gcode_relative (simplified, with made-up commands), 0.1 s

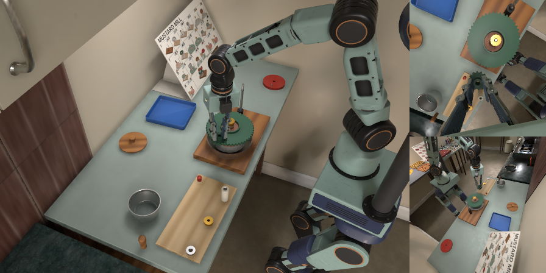R 435 123 192, 1 1 -100, -64 -77 -1, 23. Base. Camera 12 888 1070, 37 -59 -72, -85 -53 0

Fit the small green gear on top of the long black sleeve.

G91 G1 X4.5 Y-18.3 Z13.5 A-0.2 B0.1 C-1.7 S0.0
